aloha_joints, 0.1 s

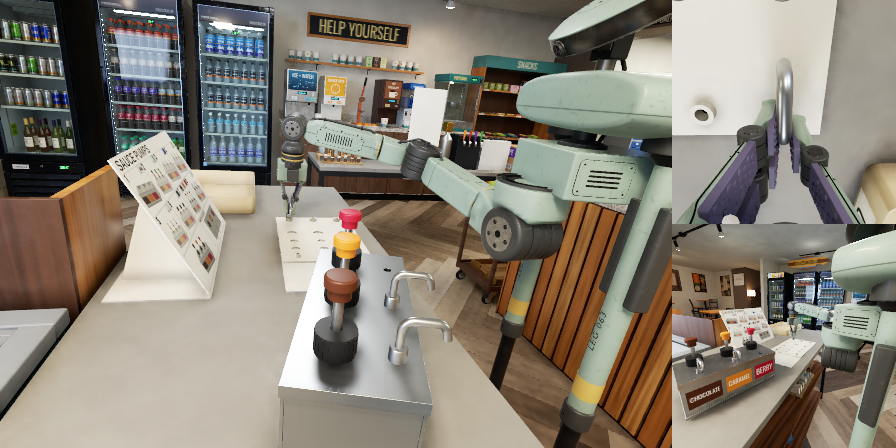R joints 72 101 -85 70 92 -97 -104, 729 -396 54, 4 -11 -99, 98 20 1, 7. Torso joints 605. Base. Camera 607 688 397, -2 -94 -34, -100 -1 8
[1.262, 1.767, -1.475, 1.216, 1.610, -1.688, -1.812, 0.06, 0.605, 0.000, 0.000, 0.000]

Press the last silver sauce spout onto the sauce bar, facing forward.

[1.261, 1.768, -1.474, 1.215, 1.611, -1.689, -1.812, 0.00, 0.605, 0.000, 0.000, 0.000]
